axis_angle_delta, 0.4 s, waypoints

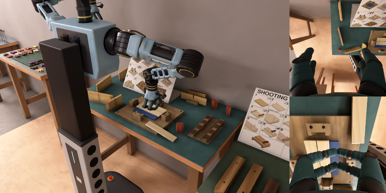R 248 -222 85, 0 0 -100, -100 -1 0, 0, tips 19 -7 110, 19 6 110, -19 6 110, -19 -7 110. L 383 375 461, 0 0 -100, 0 -100 0, 112, tips 19 66 131, 19 -66 131, -19 -66 131, -19 66 131. Base. Camera -592 -915 781, 65 58 -49, 65 -76 -4

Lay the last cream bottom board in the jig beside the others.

right position: -0.9 -2.0 -0.6; rotation: 0.99 -0.03 0.16 1.6; gripper: 1.1; thumb: 0.0 -1.1 0.2; index: 0.0 1.1 0.2; middle: 0.0 1.1 0.2; ring: 0.0 -1.1 0.2
left position: 0.1 0.1 -0.1
base: 0.0 0.0 0.0
